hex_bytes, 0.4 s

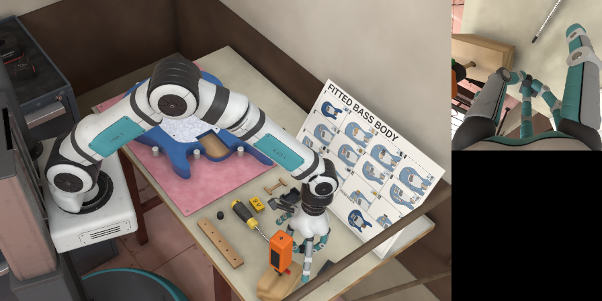R 172 1291 829, -10 99 -11, 96 13 26, 14, tips 0 -15 146, 93 -30 143, 9 13 146, -9 12 147, -93 -30 143. Base. Camera 1354, -1 74 67, 100 2 0

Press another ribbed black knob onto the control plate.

A5C823453800800800FFC8008187F17CB8098167F37F37F7800800800835809816800800800
